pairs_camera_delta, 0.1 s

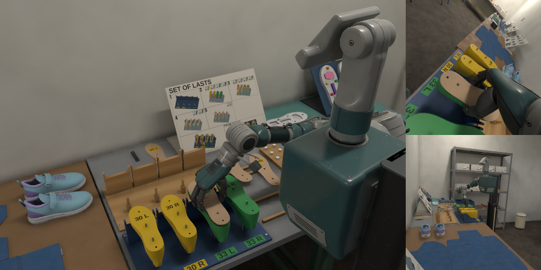R 24 201 1100, 0 82 57, -89 26 -37, 52, tips 15 13 125, 23 78 125, 7 82 125, -10 42 56, -22 42 51. Base. Camera 880, -3 -84 -53

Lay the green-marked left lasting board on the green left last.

position x=+0 y=+3 z=+3 grip=-15 thumb thumb_x=+0 thumb_y=+12 thumb_z=-1 index index_x=+0 index_y=-5 index_z=+0 middle middle_x=+0 middle_y=-6 middle_z=-1 ring ring_x=+0 ring_y=+0 ring_z=+0 little little_x=+1 little_y=-1 little_z=+1
